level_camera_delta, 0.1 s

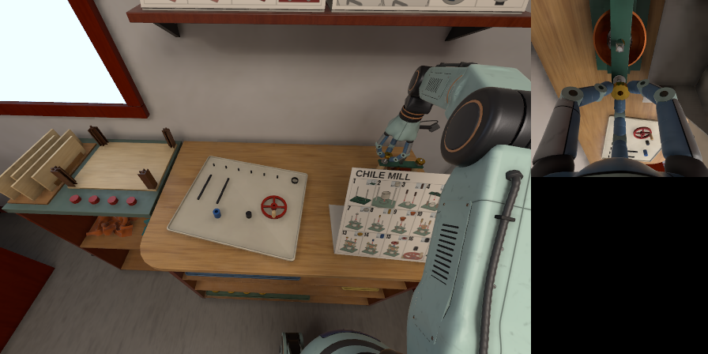R 425 513 523, 2 100 -1, -55 0 -84, 20, tips 0 -19 146, 17 11 147, -13 8 146. Base. Camera 701, 0 77 63, 100 0 0

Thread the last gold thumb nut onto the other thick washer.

R500504501500500500485t500511495i480491490m516496492 B500500500
